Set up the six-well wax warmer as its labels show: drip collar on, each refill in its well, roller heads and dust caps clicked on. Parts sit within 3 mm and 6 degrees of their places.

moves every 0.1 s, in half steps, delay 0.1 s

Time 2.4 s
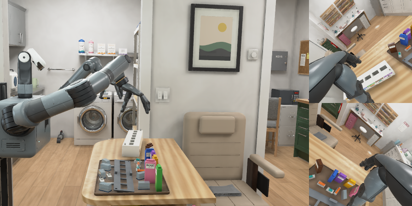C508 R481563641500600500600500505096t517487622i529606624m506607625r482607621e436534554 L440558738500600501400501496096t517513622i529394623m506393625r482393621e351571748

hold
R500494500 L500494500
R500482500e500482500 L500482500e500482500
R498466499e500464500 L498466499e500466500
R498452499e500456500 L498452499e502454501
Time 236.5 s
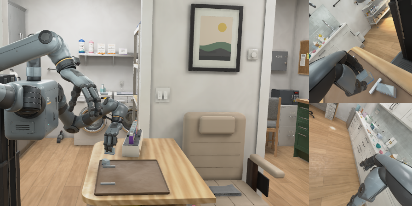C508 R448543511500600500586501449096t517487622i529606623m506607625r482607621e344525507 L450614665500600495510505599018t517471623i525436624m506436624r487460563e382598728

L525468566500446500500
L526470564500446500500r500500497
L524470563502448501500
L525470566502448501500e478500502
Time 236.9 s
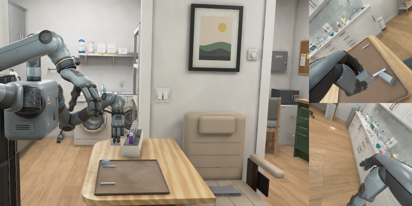C508 R448543511500600500586501449096t517487622i529606623m506607625r482607621e344525507 L456607679502600495469505595018t517472623i525437624m506437624r487460560e374596731

L525470566500446500500r500499498
L526470564500446500500
L526470564502448501500
L525470566502446501500r500499499
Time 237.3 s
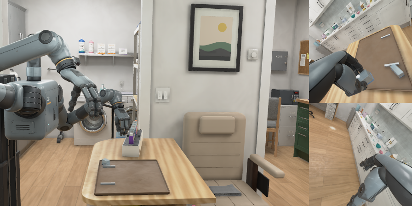C508 R448543511500600500586501449096t517487622i529606623m506607625r482607621e344525507 L462600694503600496433505575018t517472623i525437624m506437624r487459558e371596731

L525470566501446498500
L526470564501448498500
L526474564502446501500
L526480564502446501500
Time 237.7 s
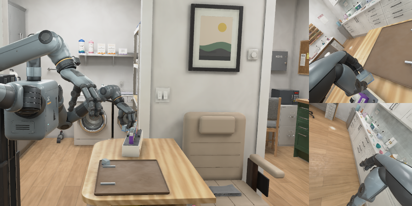C508 R448543511500600500586501449096t517487622i529606623m506607625r482607621e344525507 L467593709504600497409505542018t517472623i525437624m506437624r487458557e371594733

L523492561500450500500
L520506553500456500500e503504497
L514522536503470499500
L507532520503484499500
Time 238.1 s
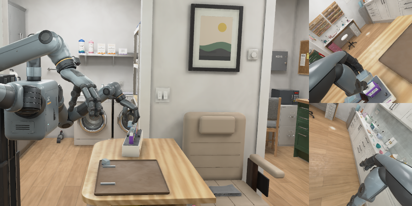C508 R448543511500600500586501449096t517487622i529606623m506607625r482607621e344525507 L472593721504600499400504507018t517472623i525437624m506437624r487458557e372594733

L503524510
hold
L501500498500500500500
hold
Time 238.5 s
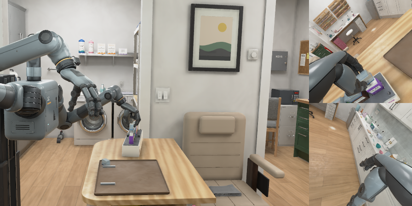C508 R448543511500600500586501449096t517487622i529606623m506607625r482607621e344525507 L473597723505600500400505503018t517472623i525437624m506437624r487458557e370595732

hold
L498506499505502498500t504472490i499515495m500513495r500499500
L497516501510502496500t505465485i499518493m500516493
L497526501t505464484i498519493m500517492
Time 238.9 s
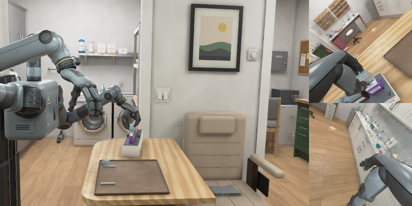C508 R448543511499600500586501449096t517487622i529606623m506607625r482607621e344525507 L473598723506600502400506503018t517472623i525437624m506437624r486457557e369595732

L498536499503500499500t505463484i498520493m500518492
L500540500
L500540500
L500540500
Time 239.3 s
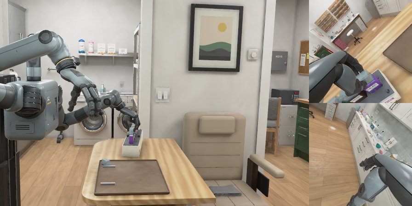C508 R448543511500600500586501449096t517487622i529606623m506607625r482607621e344525507 L473605723507600505400507504017t516471623i525437625m506437624r486457557e365597730

L498540499
L500542500
L501538503
L501522503
